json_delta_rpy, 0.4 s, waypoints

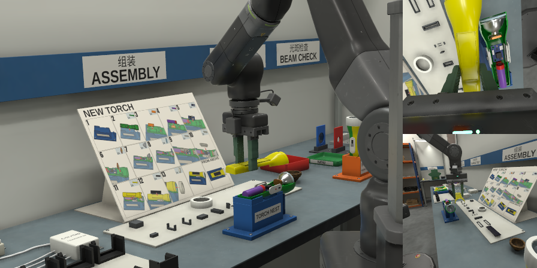R 481 272 932, 0 -1 -100, -73 -69 1, 35. Base. Camera -919 222 1240, 98 11 -16, 10 -99 -4

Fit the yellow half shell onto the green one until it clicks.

{"arm": {"position": {"x": -52.3, "y": 0.7, "z": 0.0}, "rotation": {"roll": 0.2, "pitch": -0.2, "yaw": 11.0}, "grip": 0.29}, "base": {"forward": -0.2, "left": -0.3, "turn_left": 0.0}}
